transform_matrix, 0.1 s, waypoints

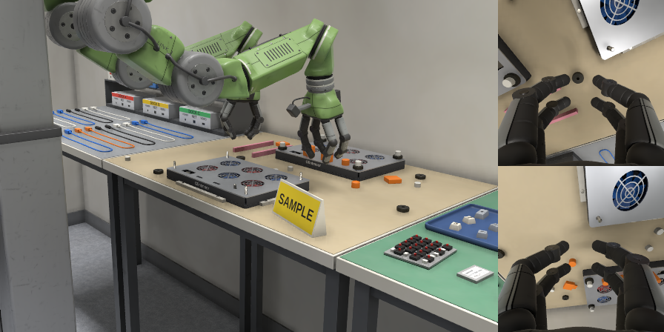R 501 -235 92, 19 3 -98, 10 99 5, 31, tips 19 -23 147, 18 23 147, -18 23 147, -18 -24 146. L 536 97 81, -1 7 -100, -88 47 4, 30, tips 18 23 147, 18 -23 146, -18 -23 146, -18 23 147. Base. Camera -424 -1016 382, 64 72 -26, 75 -66 1
right matrix: -0.976 0.099 0.192 0.501 0.108 0.994 0.034 -0.235 -0.188 0.054 -0.981 0.092; gripper: 0.031; thumb: 0.019 -0.023 0.147; index: 0.018 0.023 0.147; middle: -0.018 0.023 0.147; ring: -0.018 -0.024 0.146
left matrix: -0.469 -0.883 -0.007 0.536 -0.882 0.467 0.067 0.097 -0.056 0.038 -0.998 0.081; gripper: 0.030; thumb: 0.018 0.023 0.147; index: 0.018 -0.023 0.146; middle: -0.018 -0.023 0.146; ring: -0.018 0.023 0.147
base: 0.000 0.000 0.000

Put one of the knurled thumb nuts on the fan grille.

right matrix: -0.965 -0.216 0.148 0.510 -0.213 0.976 0.038 -0.289 -0.153 0.005 -0.988 0.088; middle: -0.018 0.024 0.147; ring: -0.018 -0.023 0.147
left matrix: 0.036 -0.999 -0.012 0.538 -0.996 -0.037 0.077 0.117 -0.077 0.010 -0.997 0.073; index: 0.018 -0.024 0.147; middle: -0.018 -0.024 0.147; ring: -0.018 0.024 0.147
